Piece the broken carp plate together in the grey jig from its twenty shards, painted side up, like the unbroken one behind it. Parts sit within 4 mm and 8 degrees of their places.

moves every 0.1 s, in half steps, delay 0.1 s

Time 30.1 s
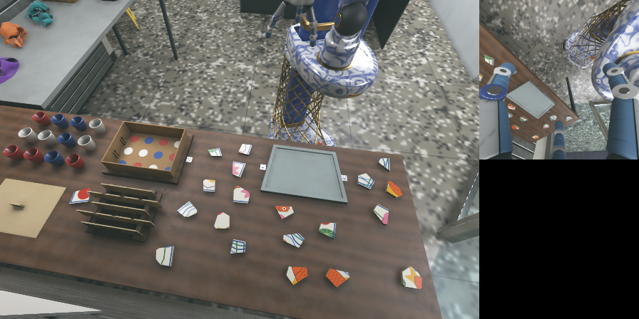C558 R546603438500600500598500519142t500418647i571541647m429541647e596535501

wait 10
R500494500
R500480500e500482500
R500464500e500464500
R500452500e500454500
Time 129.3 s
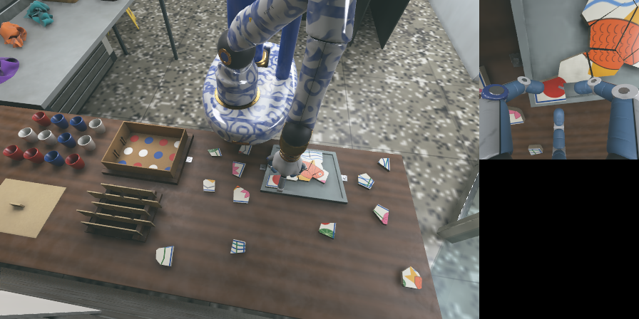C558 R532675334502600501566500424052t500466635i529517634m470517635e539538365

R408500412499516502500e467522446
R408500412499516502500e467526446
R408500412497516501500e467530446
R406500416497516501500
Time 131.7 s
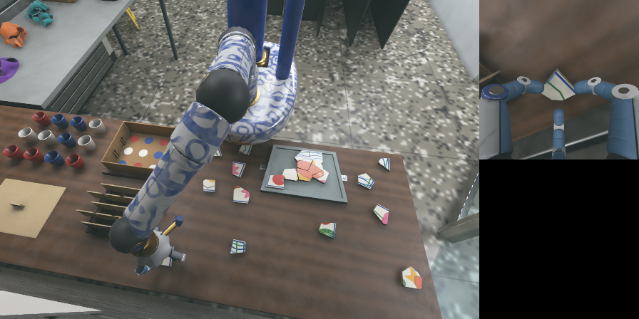C558 R446680280500600500531500405052t500466635i529517634m470517635e494573328

R499524502
R501514503
hold
R500500500
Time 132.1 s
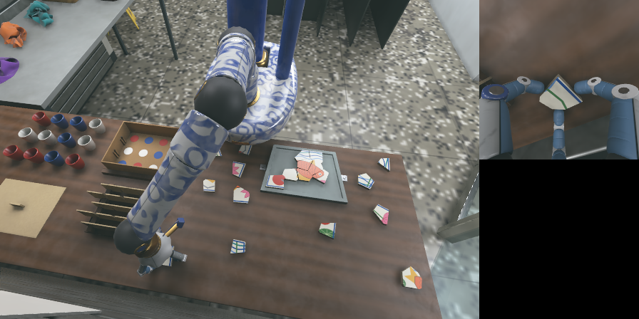C558 R446684281500600500531500405052t500466635i529517634m470517635e494575327

hold
Rt500504498i498499498m503499498
Rt500506498i496497498m505498498
hold
Rt500499500i496498499m503498499
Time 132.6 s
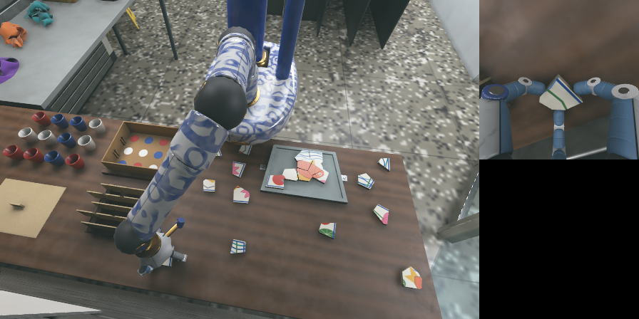C558 R446684280500600500531500405045t500471633i527515633m473516634e494575327

Rm501499499
Rt500503499i492496496m506496497
Rt500508497i487493493m512493494
Rt500509496i487493492m514493493
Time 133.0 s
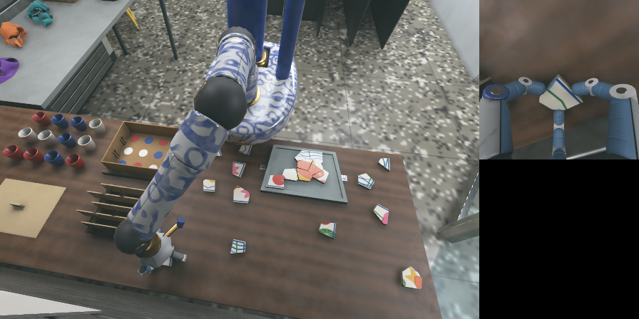C558 R446684280500600500531500405043t500470633i525514632m473515633e494575327

hold
hold
hold
hold
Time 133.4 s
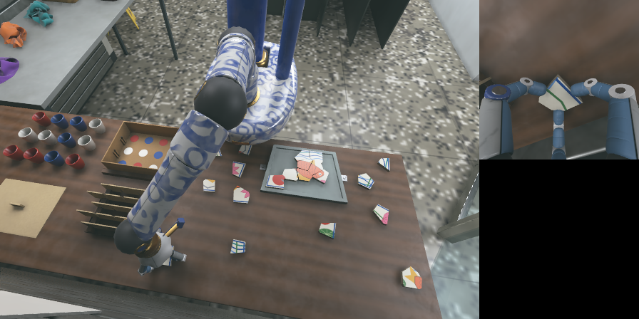C558 R446684280500600500531500405042t500470633i525513632m474514632e494575327

R505478502
R516460509e524468511
R544454524e545452516
R572462539500502500500
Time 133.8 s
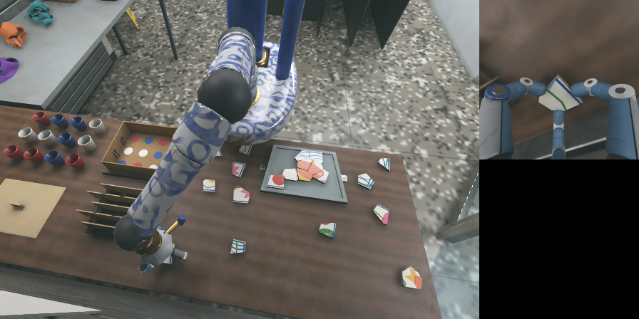C558 R450678283500600500531500405042t500470633i525513632m474514632e499569329

R595472552
R607484559
R613492562
R613498562e572458539
